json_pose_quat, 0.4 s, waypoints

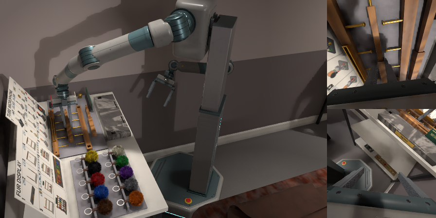R 261 -65 816, 24 55 -80, 96 -22 14, 128. L 645 378 806, -22 27 -94, -76 -65 0, 23. Base. Camera -277 1505 1828, 25 -80 -54, -94 -32 5
{"right": {"position": [0.261, -0.065, 0.816], "rotation": [0.139, -0.729, -0.608, -0.282], "gripper": 0.128}, "left": {"position": [0.645, 0.378, 0.806], "rotation": [0.075, -0.893, 0.414, 0.159], "gripper": 0.023}, "base": [0.000, 0.000, 0.000]}

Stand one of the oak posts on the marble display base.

{"right": {"position": [0.260, -0.065, 0.816]}, "left": {"position": [0.645, 0.377, 0.827], "rotation": [0.071, -0.894, 0.413, 0.157], "gripper": 0.000}}
